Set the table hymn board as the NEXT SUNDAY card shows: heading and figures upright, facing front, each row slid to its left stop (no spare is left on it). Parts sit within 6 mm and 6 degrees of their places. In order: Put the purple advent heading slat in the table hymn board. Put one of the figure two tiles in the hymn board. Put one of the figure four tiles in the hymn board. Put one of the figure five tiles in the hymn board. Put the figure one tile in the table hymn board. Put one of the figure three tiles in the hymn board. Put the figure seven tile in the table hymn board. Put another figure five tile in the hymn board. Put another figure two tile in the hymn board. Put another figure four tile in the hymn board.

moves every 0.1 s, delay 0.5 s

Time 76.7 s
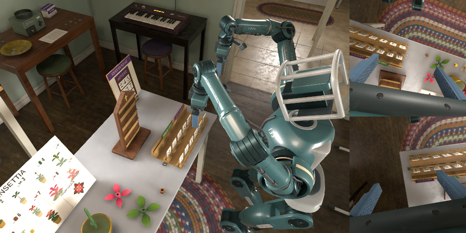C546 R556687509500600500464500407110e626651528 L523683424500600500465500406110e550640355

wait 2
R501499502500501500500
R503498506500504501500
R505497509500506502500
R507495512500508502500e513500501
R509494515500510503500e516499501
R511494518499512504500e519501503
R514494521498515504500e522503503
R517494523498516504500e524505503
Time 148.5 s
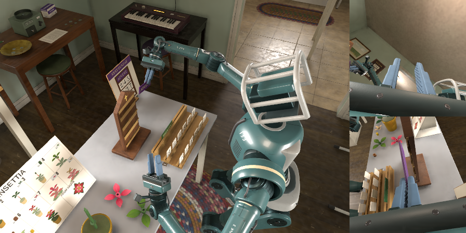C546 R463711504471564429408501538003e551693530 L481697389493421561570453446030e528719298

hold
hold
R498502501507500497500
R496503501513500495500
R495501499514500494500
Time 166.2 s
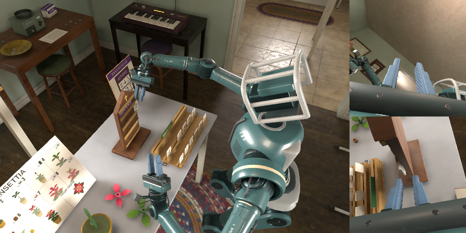C546 R452728492479582447408501539019e538693515 L481697389493421561570453446030e528719298

R495501489491500504500
R495501488490500504500
R494500487491500504500
R494500488492500503500
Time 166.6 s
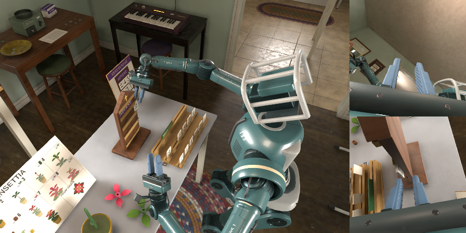C546 R450730490477579444408501538019e537695515 L481697389493421561570453446030e528719298

R495500489495500502500
R497501492497500501500
R498500496499500501500
hold
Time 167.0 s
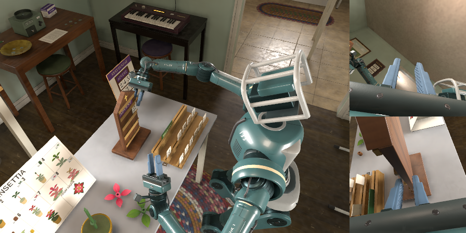C546 R448730484473569433408501538019e538700516 L481697389493421561570453446030e528719298

hold
R501500501
R503499507503500498500
R506499514507500497500
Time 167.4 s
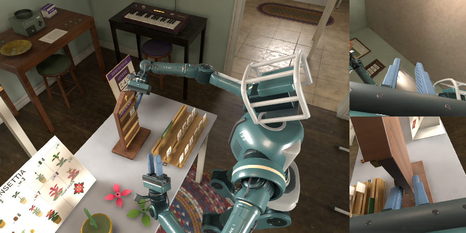C546 R446730481471565429408501538019e537701515 L481697389493421561570453446030e528719298

R510498521512500495500
R515499528515500494500
R526502527511500496500
R538508524506500497500
R545512521503500498500e543499542
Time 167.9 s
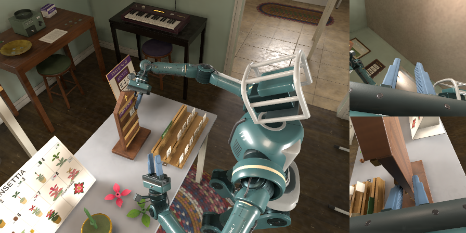C546 R447730483472568432408501538019e537699516 L481697389493421561570453446030e528719298

R548512517502500499500e548502539
R550512515e549505534
R551512514500501500500
R551512513
